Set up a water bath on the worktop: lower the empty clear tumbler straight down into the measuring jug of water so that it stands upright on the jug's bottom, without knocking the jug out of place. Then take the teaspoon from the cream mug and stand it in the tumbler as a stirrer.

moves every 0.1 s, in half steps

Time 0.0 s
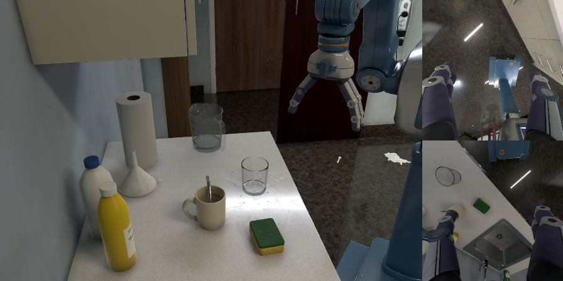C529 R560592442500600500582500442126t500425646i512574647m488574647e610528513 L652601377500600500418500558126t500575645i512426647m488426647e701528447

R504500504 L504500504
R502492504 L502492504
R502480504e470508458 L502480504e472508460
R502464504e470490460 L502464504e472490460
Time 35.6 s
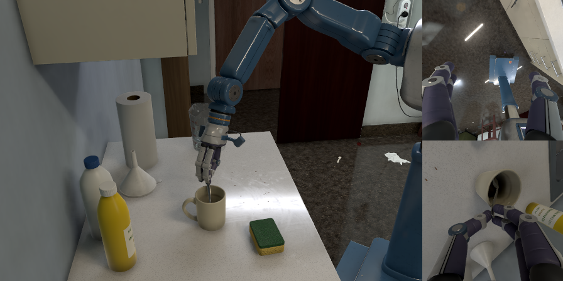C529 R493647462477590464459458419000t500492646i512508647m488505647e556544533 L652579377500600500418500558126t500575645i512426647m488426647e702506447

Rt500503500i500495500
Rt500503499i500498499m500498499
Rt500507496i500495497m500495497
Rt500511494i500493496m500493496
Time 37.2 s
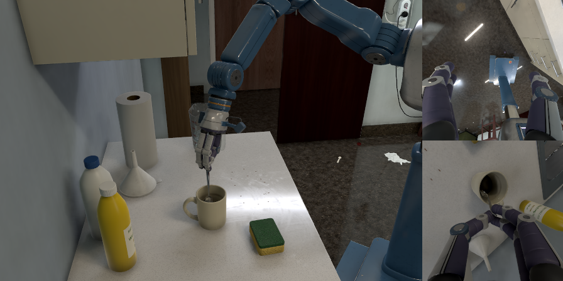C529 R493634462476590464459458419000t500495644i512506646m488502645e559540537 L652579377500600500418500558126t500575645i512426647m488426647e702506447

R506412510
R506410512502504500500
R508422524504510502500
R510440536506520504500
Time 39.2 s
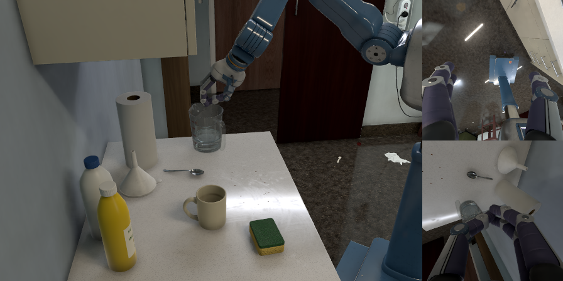C529 R496608503451581532413453485000t500496644i512503645m488502646e567529552 L652579377500600500418500558126t500575645i512426647m488426647e702506447

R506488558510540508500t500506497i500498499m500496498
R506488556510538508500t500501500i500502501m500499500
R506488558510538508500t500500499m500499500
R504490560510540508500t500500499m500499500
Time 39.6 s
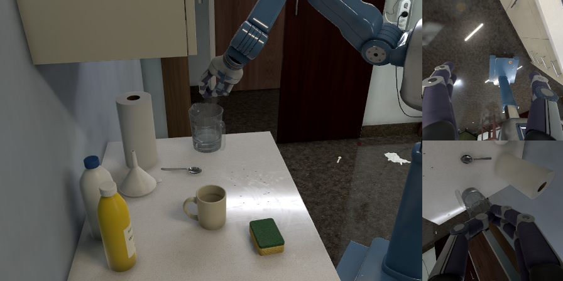C529 R496605513457575550415448506000t500495644i512504645m488503646e567529551 L652579377500600500418500558126t500575645i512426647m488426647e702506447

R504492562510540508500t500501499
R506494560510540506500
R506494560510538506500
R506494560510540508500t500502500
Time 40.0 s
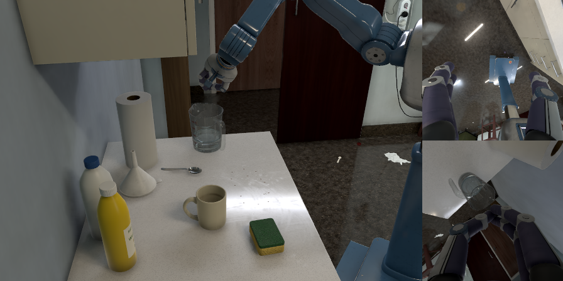C529 R496605523469570564422443525000t500495644i512504645m488503646e564532550 L652579377500600500418500558126t500575645i512426647m488426647e702506447

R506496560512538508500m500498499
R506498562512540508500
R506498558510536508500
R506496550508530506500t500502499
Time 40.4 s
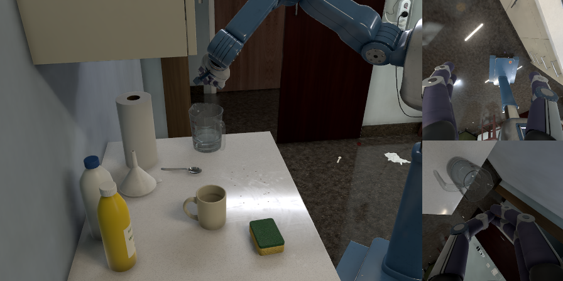C529 R497605532482564574432437538000t500495645i512504646m488503646e561536549 L652579377500600500418500558126t500575645i512426647m488426647e702506447

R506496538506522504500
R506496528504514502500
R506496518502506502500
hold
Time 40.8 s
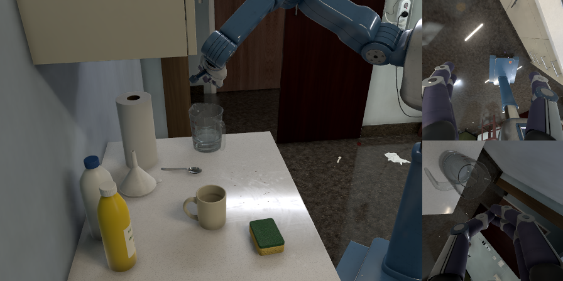C529 R497605537488562577438434543000t500495645i512504646m488503646e560538549 L652579377500600500418500558126t500575645i512426647m488426647e702506447

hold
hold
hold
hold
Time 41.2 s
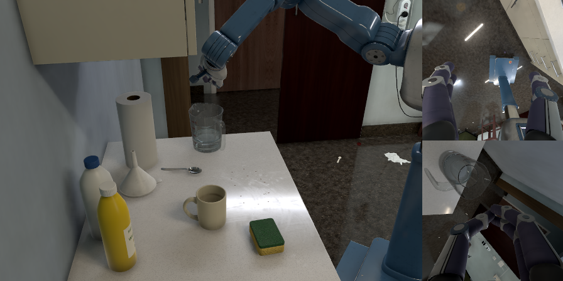C529 R497605537488562577438434543000t500495645i512504646m488503646e560538549 L652579377500600500418500558126t500575645i512426647m488426647e702506447

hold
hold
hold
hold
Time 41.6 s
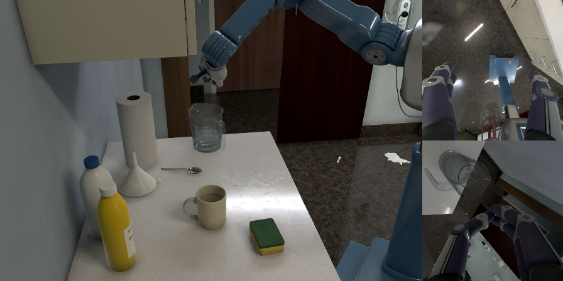C529 R497605537488562577438434543000t500495645i512504646m488503646e560538549 L652579377500600500418500558126t500575645i512426647m488426647e702506447

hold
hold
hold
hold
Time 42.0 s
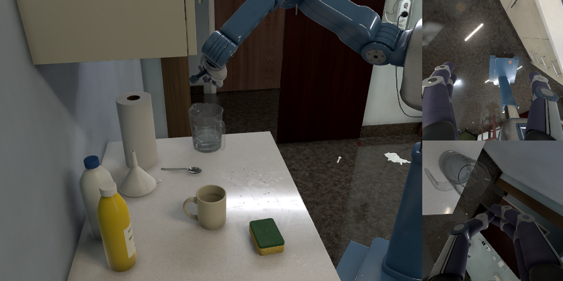C529 R497605537488562577438434543000t500495645i512504646m488503646e560538549 L652579377500600500418500558126t500575645i512426647m488426647e702506447

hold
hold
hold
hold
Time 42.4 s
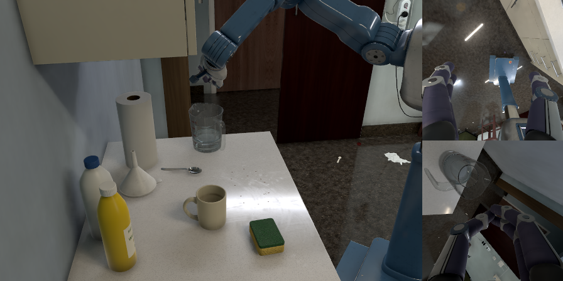C529 R497605537488562577438434543000t500495645i512504646m488503646e560538549 L652579377500600500418500558126t500575645i512426647m488426647e702506447

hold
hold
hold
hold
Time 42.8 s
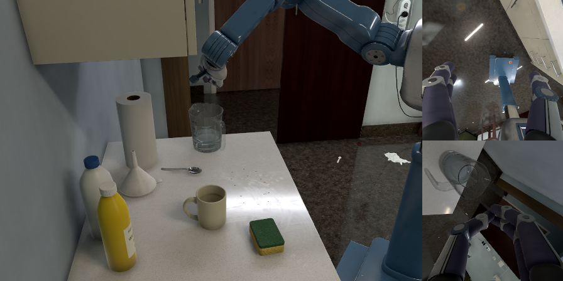C529 R497605537488562577438434543000t500495645i512504646m488503646e560538549 L652579377500600500418500558126t500575645i512426647m488426647e702506447

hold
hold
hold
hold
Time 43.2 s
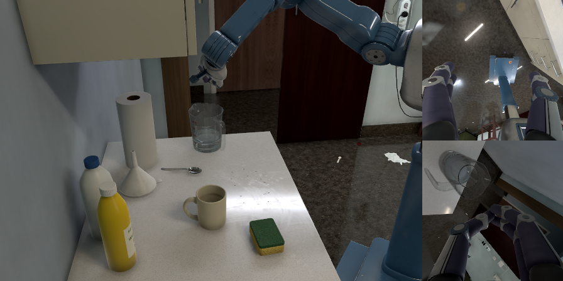C529 R497605537488562577438434543000t500495645i512504646m488503646e560538549 L652579377500600500418500558126t500575645i512426647m488426647e702506447

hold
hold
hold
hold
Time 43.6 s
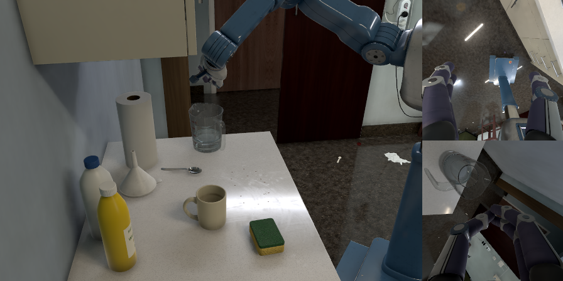C529 R497605537488562577438434543000t500495645i512504646m488503646e560538549 L652579377500600500418500558126t500575645i512426647m488426647e702506447

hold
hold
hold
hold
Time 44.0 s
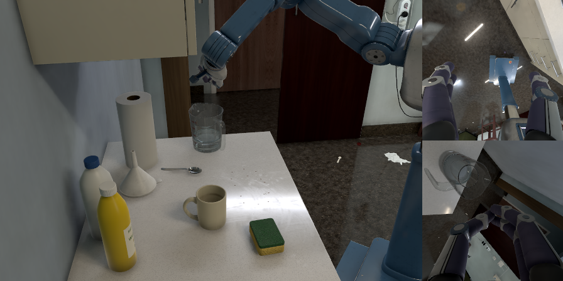C529 R497605537488562577438434543000t500495645i512504646m488503646e560538549 L652579377500600500418500558126t500575645i512426647m488426647e702506447

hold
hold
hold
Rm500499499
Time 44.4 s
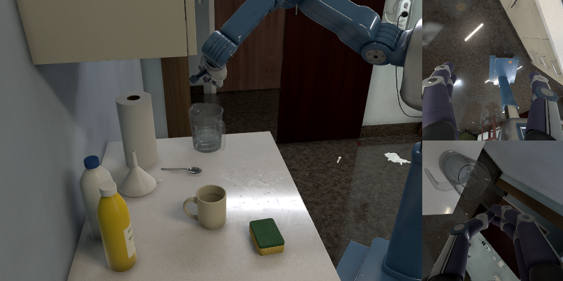C529 R497605537488562577438434543000t500495645i512504646m488503646e560538549 L652579377500600500418500558126t500575645i512426647m488426647e702506447

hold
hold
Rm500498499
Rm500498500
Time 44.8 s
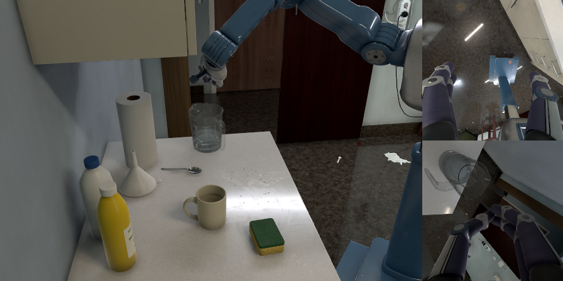C529 R497605537488562577438434543000t500495645i512504646m488504646e560538549 L652579377500600500418500558126t500575645i512426647m488426647e702506447

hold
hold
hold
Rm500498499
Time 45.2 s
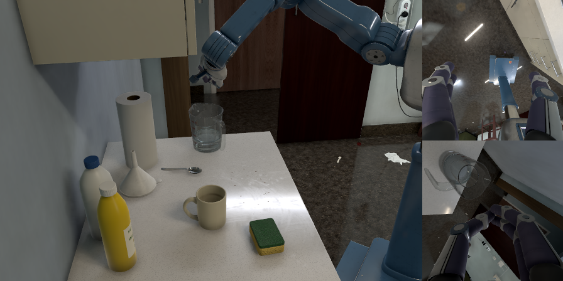C529 R497605537488562577438434543000t500495645i512504646m488504647e560538549 L652579377500600500418500558126t500575645i512426647m488426647e702506447

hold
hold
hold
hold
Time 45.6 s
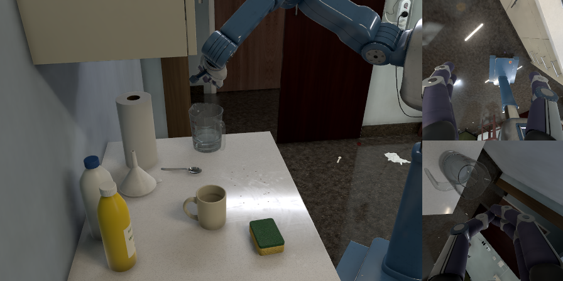C529 R497605537488562577438434543000t500495645i512504646m488503646e560538549 L652579377500600500418500558126t500575645i512426647m488426647e702506447

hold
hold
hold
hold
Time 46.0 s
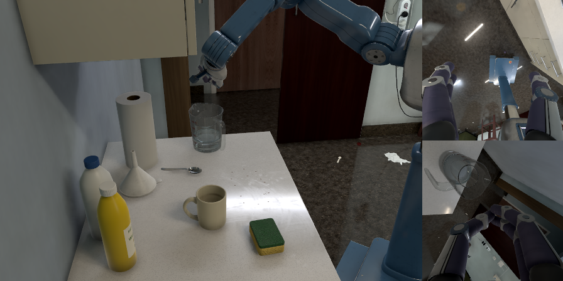C529 R497605537488562577438434543000t500495645i512504646m488503646e560538549 L652579377500600500418500558126t500575645i512426647m488426647e702506447

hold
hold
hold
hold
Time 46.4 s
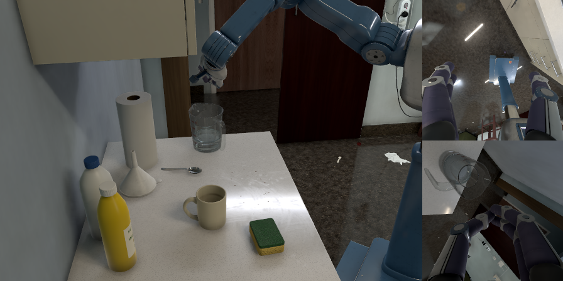C529 R497605537488562577438434543000t500495645i512504646m488503646e560538549 L652579377500600500418500558126t500575645i512426647m488426647e702506447

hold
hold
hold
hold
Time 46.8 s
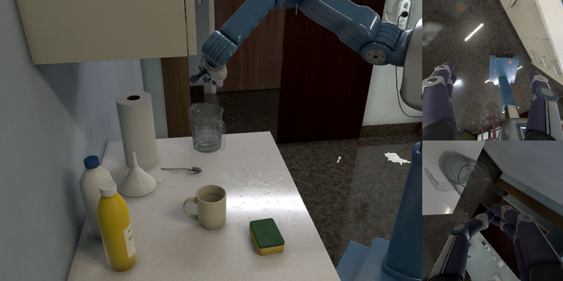C529 R497605537488562577438434543000t500495645i512504646m488503646e560538549 L652579377500600500418500558126t500575645i512426647m488426647e702506447

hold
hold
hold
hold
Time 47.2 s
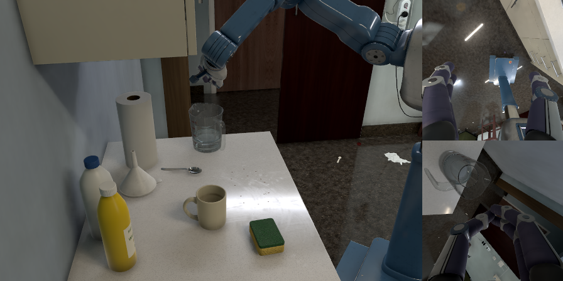C529 R497605537488562577438434543000t500495645i512504646m488503646e560538549 L652579377500600500418500558126t500575645i512426647m488426647e702506447

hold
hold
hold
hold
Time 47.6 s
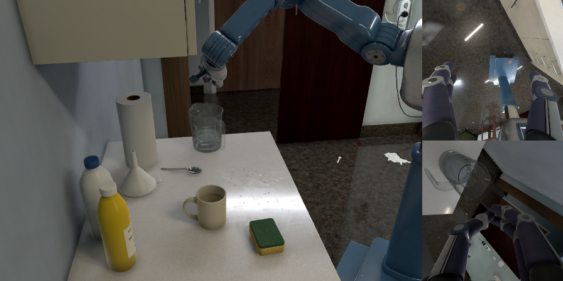C529 R497605537488562577438434543000t500495645i512504646m488503646e560538549 L652579377500600500418500558126t500575645i512426647m488426647e702506447

hold
Rt500495503i500507503m500505502
Rt500480507i500526507m500526507
Rt500455507i500541507m500552505
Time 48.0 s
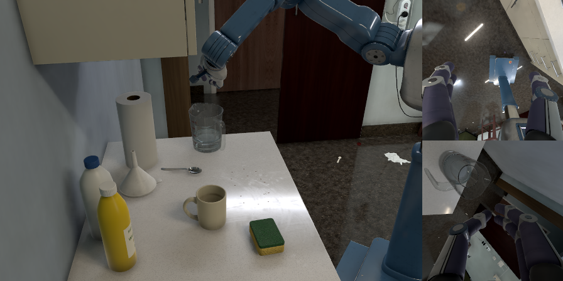C529 R497605537488562577438434543016t500484650i512518651m488517651e560538549 L652579377500600500418500558126t500575645i512426647m488426647e702506447

Rt500438499i500560499m500555500
Rt500456497i500546495m500540496
Rt500473494i500529494m500526495
Rt500486495i500513495m500516495
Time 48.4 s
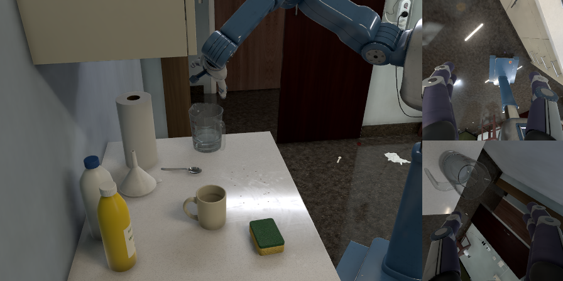C529 R497605537488562577438434543116t500433649i512568649m488564650e560538549 L652579377500600500418500558126t500575645i512426647m488426647e702506447

Rm500510497
hold
Rt500497499
Rt500499500
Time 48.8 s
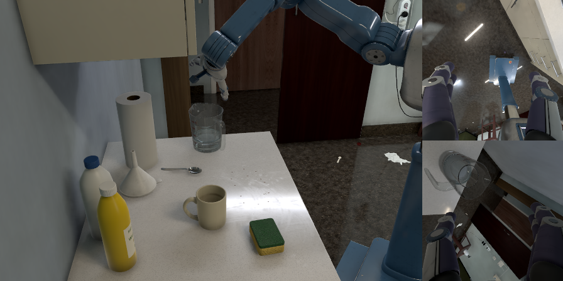C529 R497605537488562577438434543126t500424645i512574646m488574647e560538549 L652579377500600500418500558126t500575645i512426647m488426647e702506447

Rt500503500i500496500m500496500
R504500510500500498500t500513500i500487500m500488500
R502504510500494496500
R496514506500486494500t500511500i500488500m500490500
